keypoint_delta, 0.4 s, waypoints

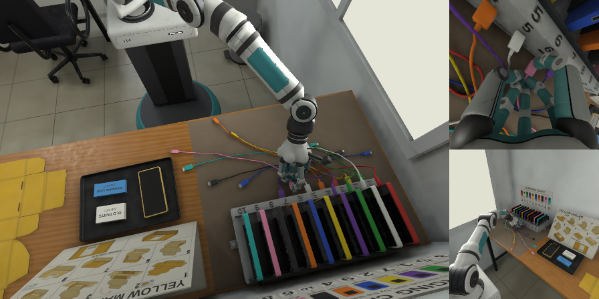R 203 755 209, -4 80 -59, -100 2 9, 4, tips 0 -14 146, 38 -13 146, 8 5 145, -2 7 150, -4 -4 150. Base. Camera 1599, -2 92 39, 100 2 0

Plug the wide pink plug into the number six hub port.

R501502500496499500505499499t500506496i491504497m491495494r509483490l515507491 B500500500
